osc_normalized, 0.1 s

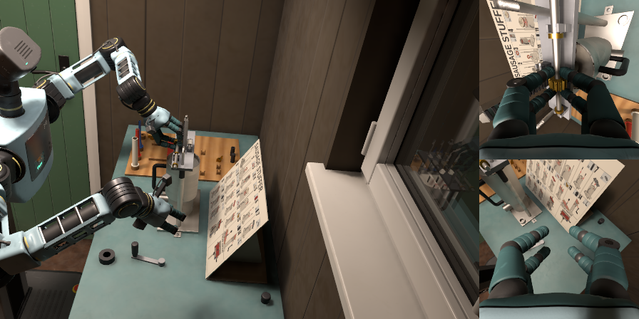R 534 -291 1079, 46 54 -71, 76 -64 0, 28, tips 19 -22 131, 19 22 131, -19 22 131, -19 -23 131. L 519 69 1074, 64 -1 -77, -77 4 -64, 4, tips 19 7 130, 19 -13 131, -19 -11 131, -19 9 130. Base. Camera 571 -1144 1870, 11 82 -57, 99 -4 13

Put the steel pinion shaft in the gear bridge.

[0.000, 0.000, 0.000, 0.000, 0.000, 0.000, 0.49, 0.000, 0.000, 0.000, 0.000, 0.000, 0.000, 0.000, 0.000, 0.000, 0.000, 0.000, 0.000, 0.000, 0.000, 0.000, 0.000, 0.000, 0.000, 1.00, 0.001, 0.041, 0.020, 0.000, -0.050, 0.021, 0.000, -0.047, 0.026, 0.000, 0.037, 0.022, 0.000, 0.000, 0.000]
